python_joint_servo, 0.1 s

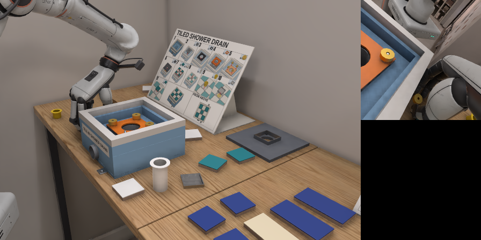R joints 31 39 81 -28 118 158, 502 -233 22, 0 -1 -100, -63 78 -1, 23, tips 21 42 176, 34 87 178, 9 87 178, -14 57 93, -30 55 84. Torso joints 458. Base. Camera -486 -464 492, 91 -4 -41, -3 -100 1
arm.servo_j([0.536, 0.673, 1.406, -0.481, 2.053, 2.762])
arm.gripper.move(0.023)
arm.move_thumb(0.021, 0.042, 0.176)
arm.move_index(0.034, 0.087, 0.178)
arm.move_middle(0.009, 0.087, 0.178)
arm.move_ring(-0.014, 0.057, 0.093)
arm.move_little(-0.030, 0.055, 0.084)
torso.move(0.458)
base.move(0.000, 0.000, 0.000)

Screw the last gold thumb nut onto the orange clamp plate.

arm.gripper.move(0.016)
arm.move_thumb(0.021, 0.046, 0.176)
arm.move_index(0.034, 0.082, 0.178)
arm.move_middle(0.009, 0.082, 0.178)
arm.move_little(-0.030, 0.056, 0.084)
